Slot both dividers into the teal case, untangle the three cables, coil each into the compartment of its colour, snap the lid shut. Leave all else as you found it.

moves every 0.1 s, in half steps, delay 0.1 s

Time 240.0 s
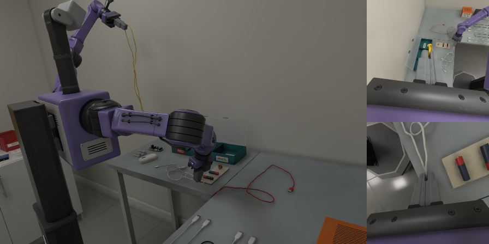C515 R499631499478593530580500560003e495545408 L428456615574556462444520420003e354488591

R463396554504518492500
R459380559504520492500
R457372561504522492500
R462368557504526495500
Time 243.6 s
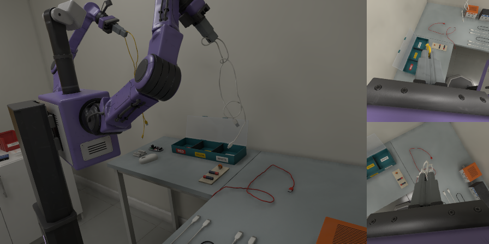C515 R527491463557581516547484413003e482511402 L434469580575560474454520414003e337499598

R586498373501540494500e502528486 L509524431501494502500
R575500389499534496500e503522490 L509524434501494502500
R560500412498528497500e504516495 L509520441501494502500e511498502
R539500445e503510498 L507514458
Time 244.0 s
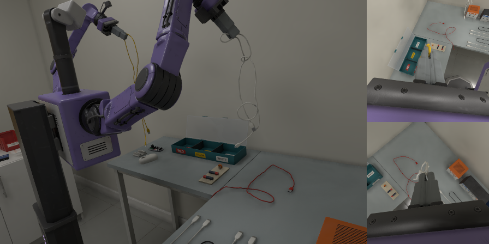C515 R540491444561579505527485405003e482516399 L435473569576561477457520412003e336499598

Re502504499
R509502489499504498500
L499502498
hold
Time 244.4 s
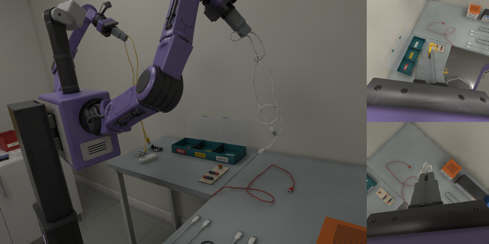C515 R545491437562579500520484403003e482517399 L436475564576562478458520411003e338499598

hold
R500500500
hold
hold
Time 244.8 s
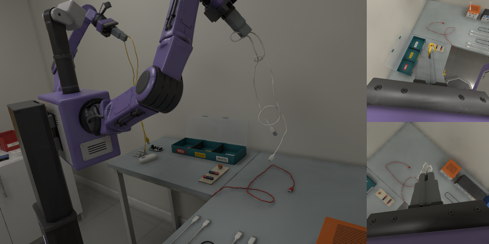C515 R545491436562578500519484403003e482517399 L436475564576561478458520411003e338499598

hold
hold
hold
hold
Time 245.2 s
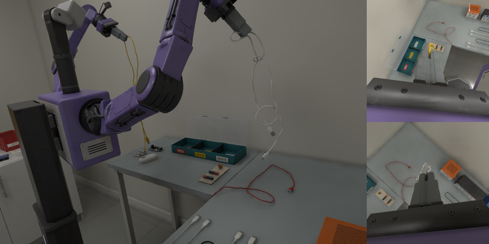C515 R545491437562578499519484403003e482517399 L436475564576561478458520411003e338499598

hold
hold
hold
hold
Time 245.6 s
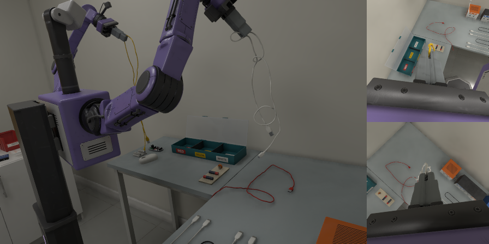C515 R545491436562579500519484403003e482517399 L436475564576561478458520411003e338499598

hold
hold
hold
hold
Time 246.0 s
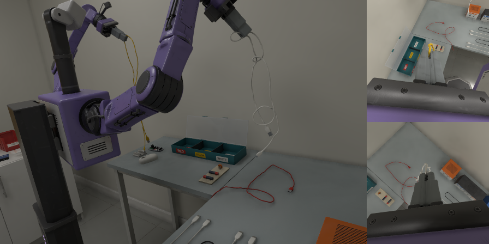C515 R545491436562579500519484403003e482517399 L436475564576561478458520411003e338499598

hold
hold
hold
hold
